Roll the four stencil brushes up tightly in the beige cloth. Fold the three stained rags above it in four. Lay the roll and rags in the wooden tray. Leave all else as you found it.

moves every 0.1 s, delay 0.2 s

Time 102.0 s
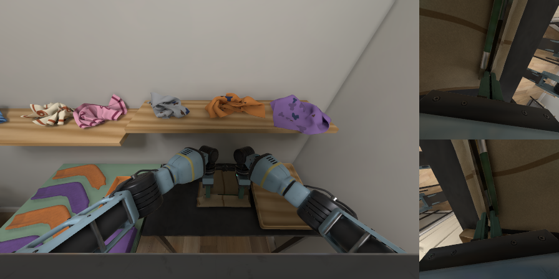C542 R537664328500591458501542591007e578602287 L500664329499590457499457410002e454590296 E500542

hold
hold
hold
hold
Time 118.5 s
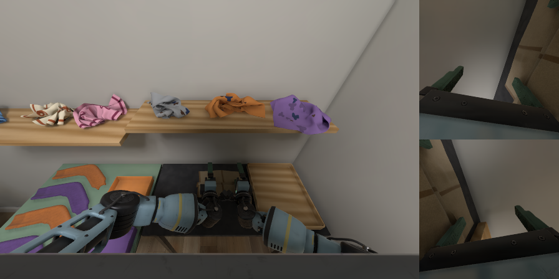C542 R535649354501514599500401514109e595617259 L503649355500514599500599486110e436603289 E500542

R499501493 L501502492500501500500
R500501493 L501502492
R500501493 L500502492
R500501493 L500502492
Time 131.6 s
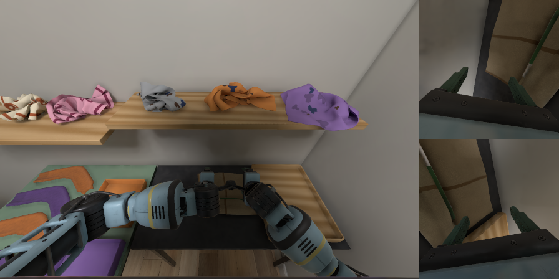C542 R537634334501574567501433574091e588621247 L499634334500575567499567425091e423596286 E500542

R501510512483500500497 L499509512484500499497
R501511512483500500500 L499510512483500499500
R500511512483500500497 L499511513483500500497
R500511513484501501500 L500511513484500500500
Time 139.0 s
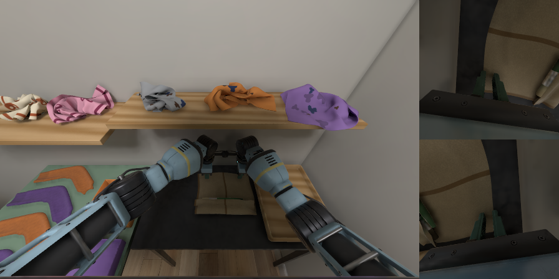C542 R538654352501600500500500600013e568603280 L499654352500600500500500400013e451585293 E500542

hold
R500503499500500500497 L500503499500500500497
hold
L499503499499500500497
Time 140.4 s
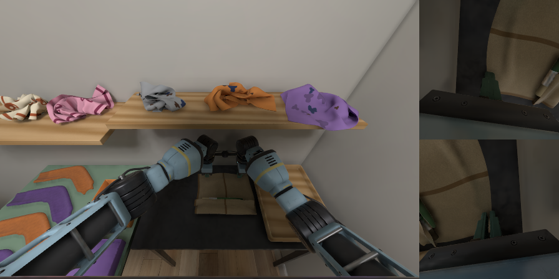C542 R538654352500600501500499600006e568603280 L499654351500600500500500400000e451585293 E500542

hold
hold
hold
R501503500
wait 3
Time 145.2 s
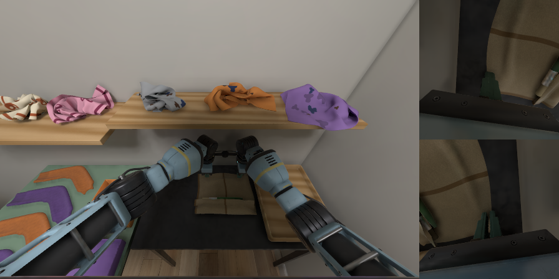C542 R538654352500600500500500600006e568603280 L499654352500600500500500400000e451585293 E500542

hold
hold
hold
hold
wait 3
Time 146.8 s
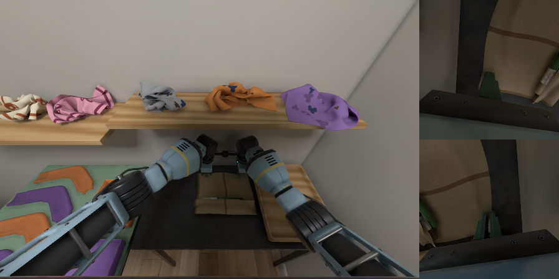C542 R538654352500600500500500600006e568603280 L499653351500600500500500400000e450585293 E500542

hold
L500500498500500500531
L500500496
L500501497
L500501499
hold
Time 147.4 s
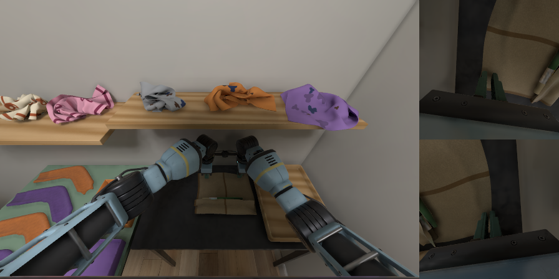C542 R538654352500600500500500600006e568603280 L499653350500600500500500400018e449586293 E500542

hold
hold
hold
hold
hold
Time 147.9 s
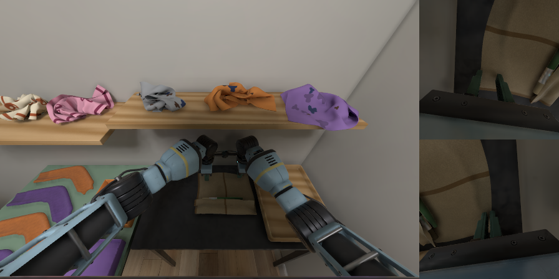C542 R538654352500600500500500600006e568603280 L499653350500600500500500400031e448586293 E500542

hold
hold
hold
hold
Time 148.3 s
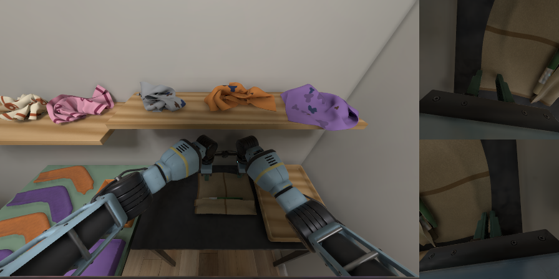C542 R538654352500600500500500600006e568603280 L499653350500600500500500400031e448586293 E500542

hold
hold
hold
hold
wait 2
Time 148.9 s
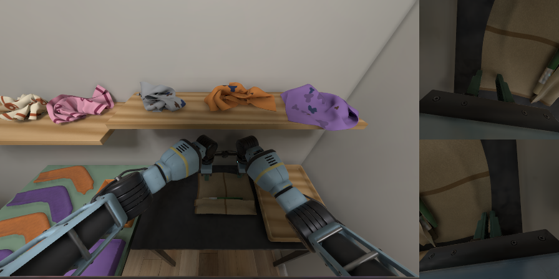C542 R538654352500600500500500600006e568603280 L499653350500600500500500400031e448586293 E500542

hold
hold
hold
hold
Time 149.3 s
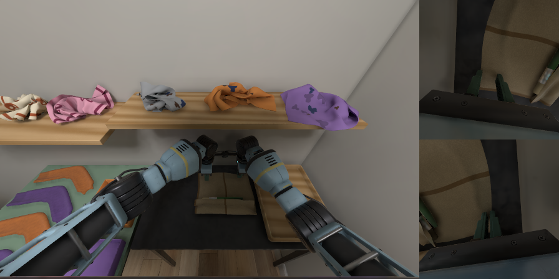C542 R538654352500600500500500600006e568603280 L499653350500600500500500400031e448586293 E500542

hold
hold
hold
hold
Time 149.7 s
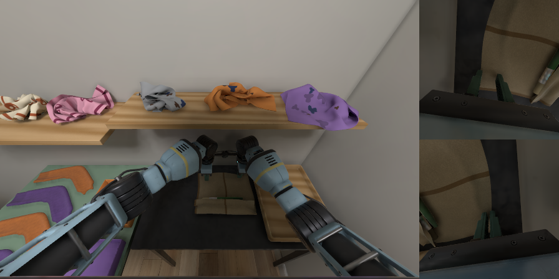C542 R538654352500600500500500600006e568603280 L499653350500600500500500400031e448586293 E500542

hold
hold
hold
hold
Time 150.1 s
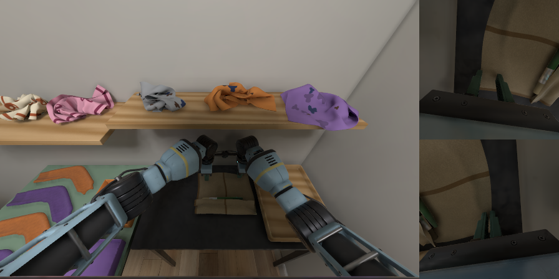C542 R538654352500600500500500600006e568603280 L499653350500600500500500400031e448586293 E500542

hold
hold
hold
hold
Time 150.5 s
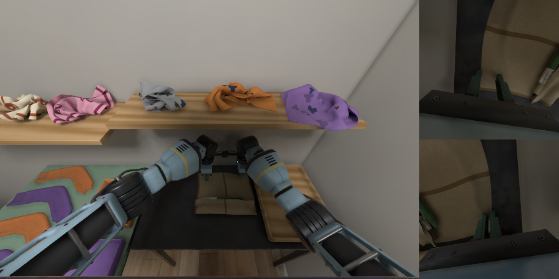C542 R538654352500600500500500600006e568603280 L499653350500600500500500400031e448586293 E500542

hold
hold
hold
hold
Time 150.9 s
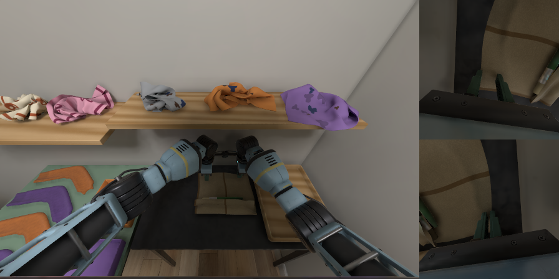C542 R538654352500600500500500600006e568603280 L499653350500600500500500400031e448586293 E500542

hold
hold
hold
hold
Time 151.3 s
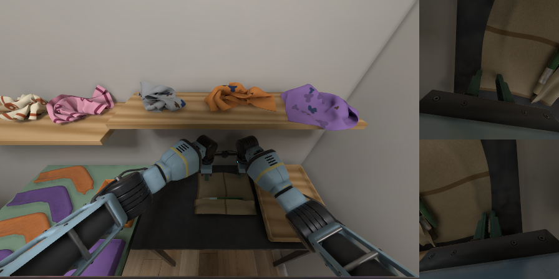C542 R538654352500600500500500600006e568603280 L499653350500600500500500400031e448586293 E500542

hold
hold
hold
hold
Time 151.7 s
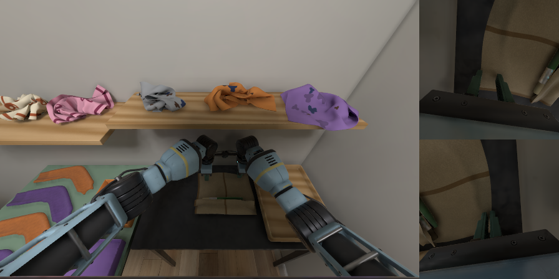C542 R538654352500600500500500600006e568603280 L499653350500600500500500400031e448586293 E500542

hold
hold
hold
hold
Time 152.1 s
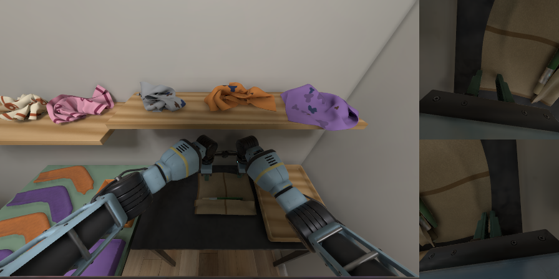C542 R538654352500600500500500600006e568603280 L499653350500600500500500400031e448586293 E500542

hold
hold
hold
hold
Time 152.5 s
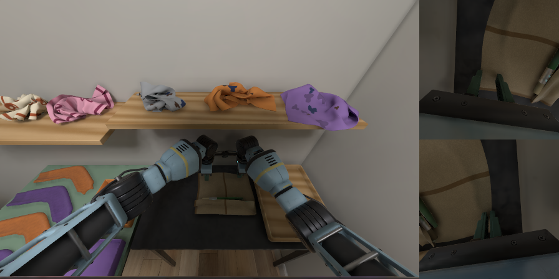C542 R538654352500600500500500600006e568603280 L499653350500600500500500400031e448586293 E500542

hold
hold
hold
hold
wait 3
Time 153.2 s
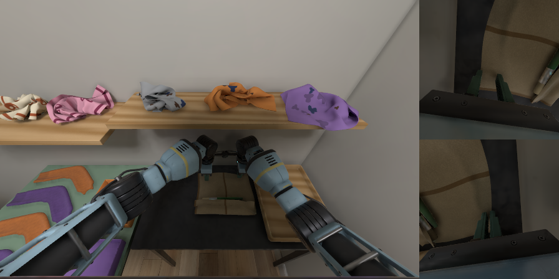C542 R538654352500600500500500600006e568603280 L499653350500600500500500400031e448586293 E500542

hold
hold
hold
hold
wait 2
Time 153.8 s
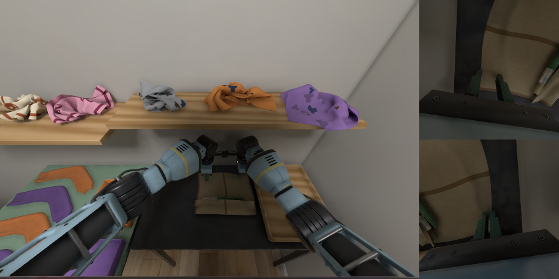C542 R538654352500600500500500600006e568603280 L499653350500600500500500400031e448586293 E500542

hold
hold
hold
hold
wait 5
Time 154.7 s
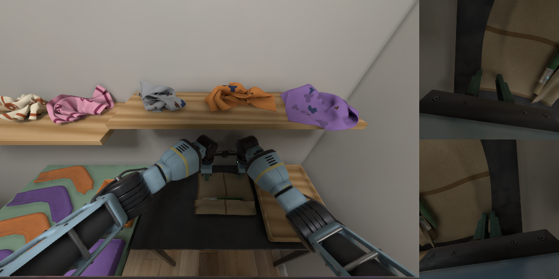C542 R538654352500600500500500600006e568603280 L499653350500600500500500400031e448586293 E500542

hold
hold
hold
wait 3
L500501500
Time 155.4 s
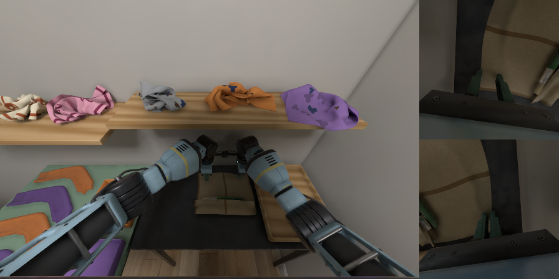C542 R538654352500600500500500600006e568603280 L499653350500600500500500400031e448586293 E500542

L500504500
L500507500
L500507500
L500506499
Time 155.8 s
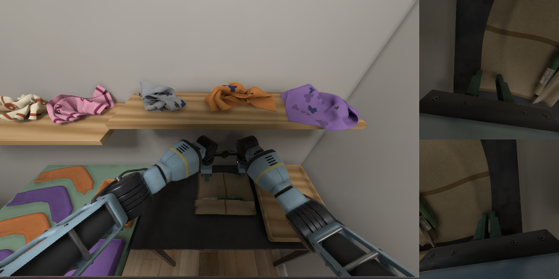C542 R538654352500600500500500600006e568603280 L499654350500600500500500400031e449587293 E500542

L500505499
hold
L500504499
hold
hold
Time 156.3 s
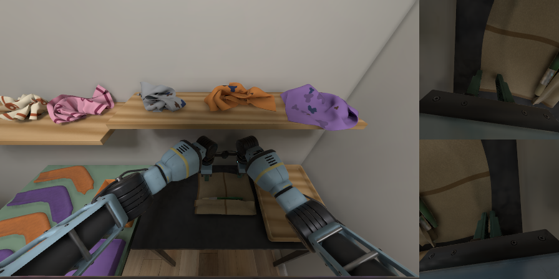C542 R538654352501600500500500600006e568603281 L499654350500600500500500400031e449587293 E500542

hold
hold
hold
L500503499500500500497
hold
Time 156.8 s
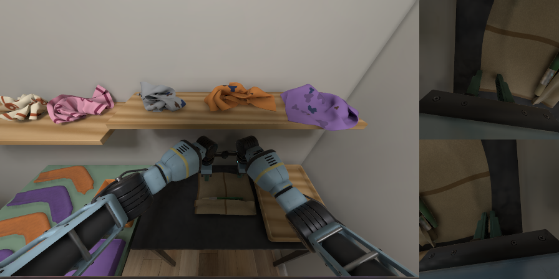C542 R538654352501600500500500600006e568603280 L499654350500600500500500400031e449587293 E500542

L500504500499500501497
hold
L500503500500500500497
hold
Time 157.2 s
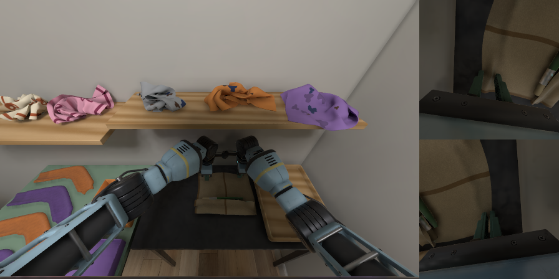C542 R538654352501600500500500600006e568603281 L499654350499600500500500400025e449587293 E500542

L499503499500500500497
hold
L500504500499500500497
hold
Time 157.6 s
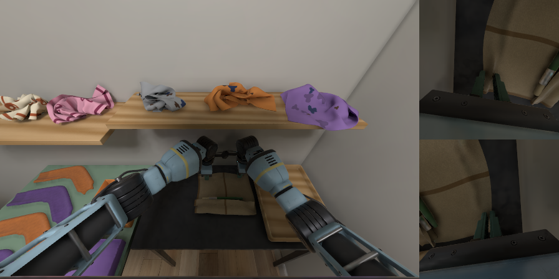C542 R538654352501600500500500600006e568603280 L499654350500600501499501400019e448587293 E500542

L499504500500500500497
hold
L499503499499500501497
hold
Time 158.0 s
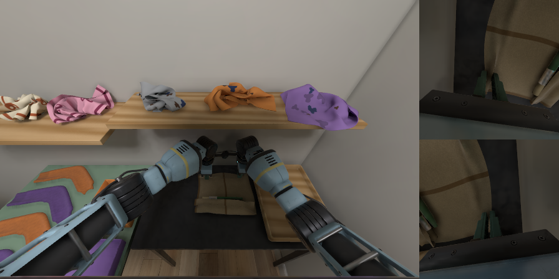C542 R538654352500600500500500600006e568603280 L499654350500600500499500400014e449587293 E500542

L500504500500500500497
hold
hold
hold
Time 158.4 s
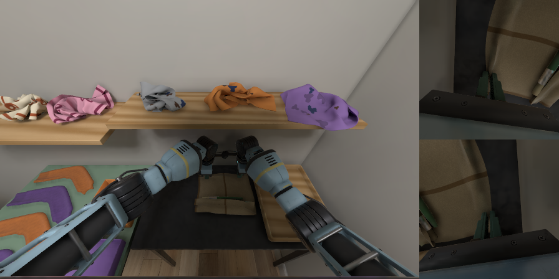C542 R538654352500600500500500600006e568603280 L499654350500600500499500400007e449587293 E500542

hold
L499503499
hold
hold
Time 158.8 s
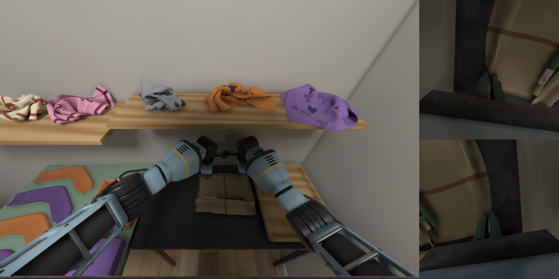C542 R538654352501600500500500600006e568603280 L499654350500600500499500400008e448587293 E500542

hold
L500504500
hold
hold
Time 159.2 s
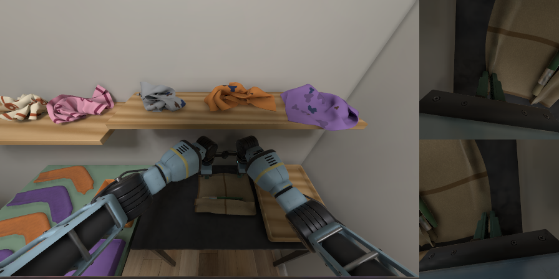C542 R538654352500600500500500600006e568603280 L499654350500600500499500400007e448587293 E500542

hold
hold
L499503499
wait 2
L500504500
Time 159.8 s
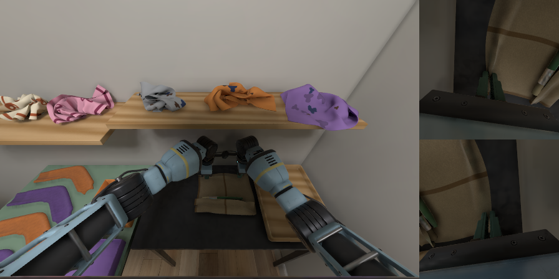C542 R538654352501600500500500600006e568603280 L499654350500600500499500400008e448587293 E500542

hold
hold
hold
hold
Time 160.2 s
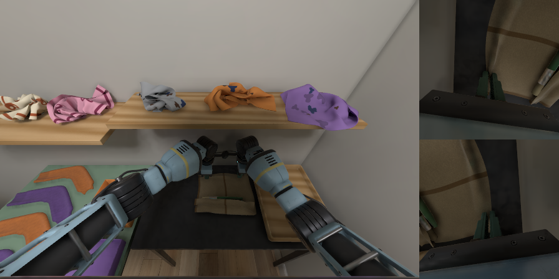C542 R538654352501600500500500600006e568603280 L499654350500600500499500400007e449587293 E500542

L499503499
hold
hold
hold
hold
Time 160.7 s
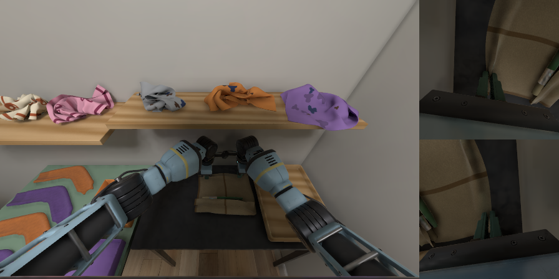C542 R538654352500600500500500600006e568603280 L499654350500600500499500400007e448587292 E500542

hold
hold
hold
hold
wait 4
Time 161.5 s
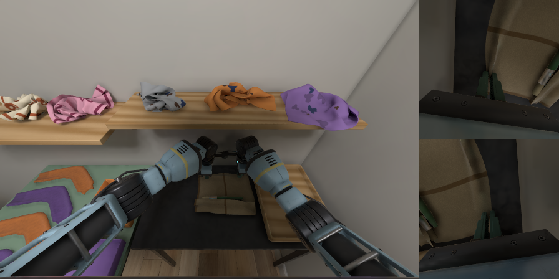C542 R538654352500600500500500600006e568603280 L499654350500600500499500400007e448587293 E500542

hold
hold
hold
hold
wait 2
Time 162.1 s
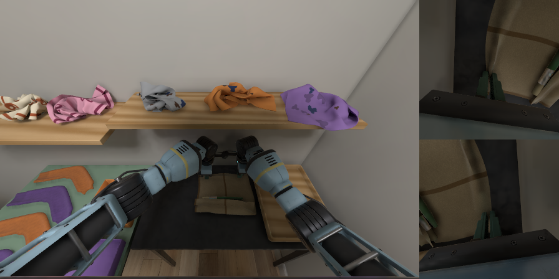C542 R538654352500600500500500600006e568603280 L499654350500600500499500400007e448587293 E500542

hold
hold
hold
hold
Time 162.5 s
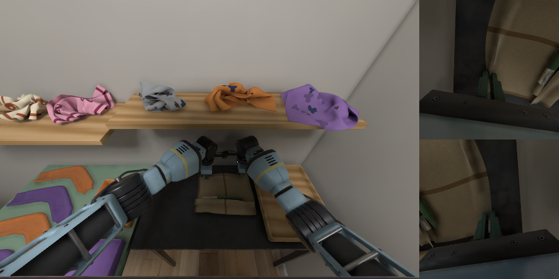C542 R538654352500600500500500600006e568603280 L499654350500600500499500400007e448587293 E500542

hold
hold
hold
hold
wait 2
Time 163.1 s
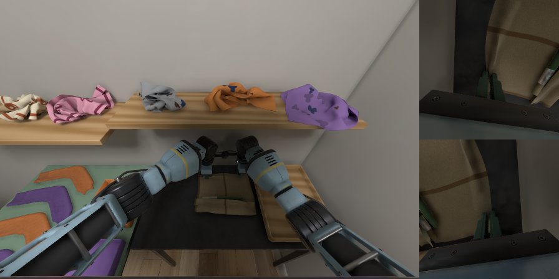C542 R538654352500600500500500600006e568603280 L499654350500600501499501400007e448587293 E500542

hold
hold
hold
hold
hold
